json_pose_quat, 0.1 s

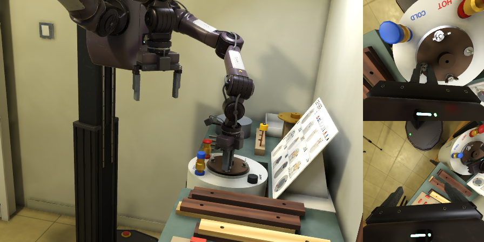R 323 -280 1158, 0 -1 -100, 58 82 -1, 110. L 478 -31 878, 0 0 -100, 19 98 0, 15. Base. Camera 833 -1193 1430, -40 86 -31, 90 44 6
{"right": {"position": [0.323, -0.280, 1.158], "rotation": [0.001, 0.303, 0.953, -0.003], "gripper": 0.110}, "left": {"position": [0.478, -0.031, 0.878], "rotation": [0.001, 0.097, 0.995, 0.001], "gripper": 0.015}, "base": [0.000, 0.000, 0.000]}

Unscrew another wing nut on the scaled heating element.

{"right": {"position": [0.323, -0.281, 1.158]}, "left": {"position": [0.478, -0.032, 0.877], "rotation": [0.001, 0.077, 0.997, 0.001], "gripper": 0.038}}
